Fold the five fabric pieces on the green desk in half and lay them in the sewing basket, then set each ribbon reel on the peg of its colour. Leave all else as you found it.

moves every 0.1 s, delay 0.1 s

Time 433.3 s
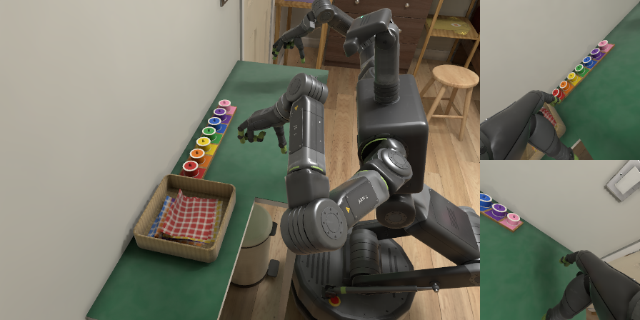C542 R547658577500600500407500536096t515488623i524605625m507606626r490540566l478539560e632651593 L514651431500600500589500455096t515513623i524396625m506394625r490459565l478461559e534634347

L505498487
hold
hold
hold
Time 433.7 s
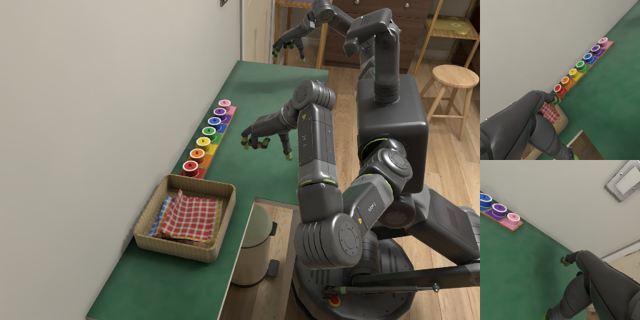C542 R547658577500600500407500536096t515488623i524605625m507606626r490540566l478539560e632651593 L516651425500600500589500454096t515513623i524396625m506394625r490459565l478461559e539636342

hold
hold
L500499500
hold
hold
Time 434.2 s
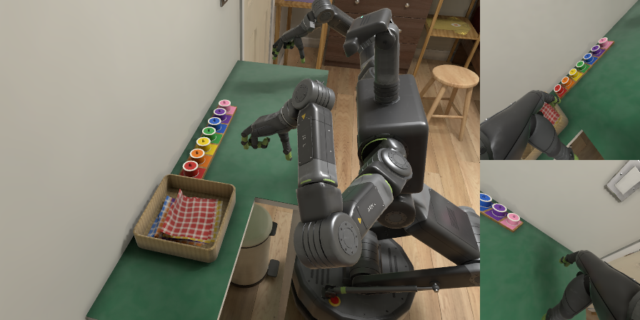C542 R547658577500600500407500536096t515488623i524605625m507606626r490540566l478539560e632651593 L516651425500600500589500454096t515513623i524396625m506394625r490459565l478461559e538636342

hold
hold
hold
hold
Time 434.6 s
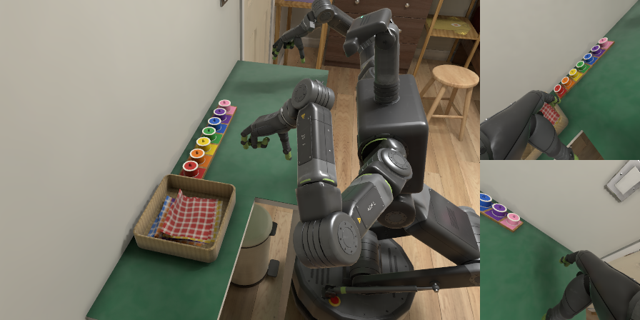C542 R547658577500600500407500536096t515488623i524605625m507606626r490540566l478539560e632651593 L516651425500600500589500454096t515513623i524396625m506394625r490459565l478461559e538636342

hold
hold
hold
hold
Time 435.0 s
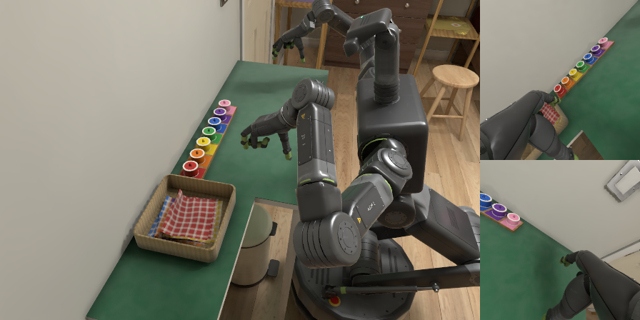C542 R547658577500600500407500536096t515488623i524605625m507606626r490540566l478539560e632651593 L516651425500600500589500454096t515513623i524396625m506394625r490459565l478461559e538636342

hold
hold
hold
hold
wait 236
done
